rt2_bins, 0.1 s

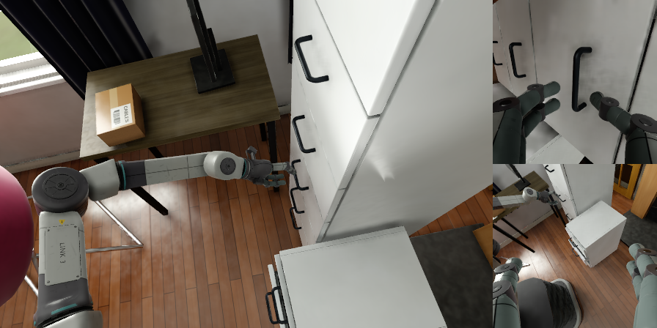R 471 -42 622, 14 73 -67, 92 -35 -20, 126, tips 0 -75 146, 12 74 147, -12 74 147. L 506 745 169, 74 13 -66, 65 11 75, 36, tips 0 27 145, 12 -26 147, -12 -26 147. Camera 487 357 1039, -11 44 -89, 99 1 -12

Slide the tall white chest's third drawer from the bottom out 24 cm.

0 128 128 128 128 128 128 0 128 128 128 128 128 128 128 128 128 128 128 128 128 128 128 186 128 127 128 128 129 128 128 129 128
